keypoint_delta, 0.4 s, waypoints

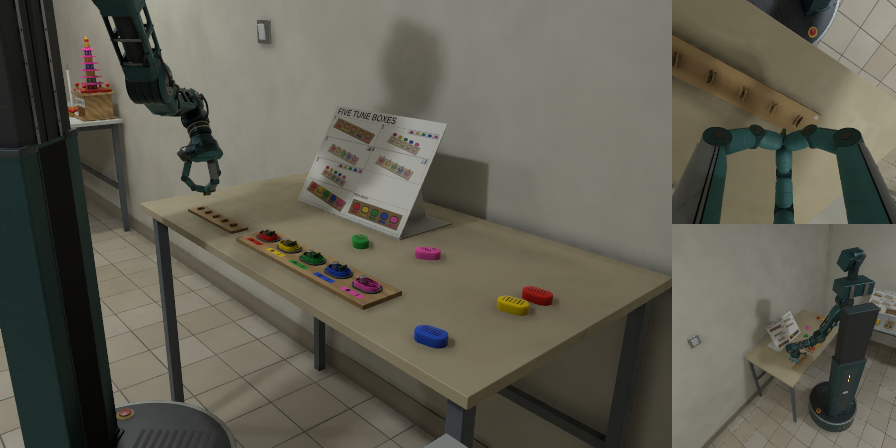R -351 436 1541, 0 100 0, -61 0 79, 4, tips 0 -11 136, 8 5 136, -9 5 136. Base. Camera 495, 0 32 95, 100 0 0

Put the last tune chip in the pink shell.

R546495418501500523506497516t500503498i499498499m501498499 B500500500
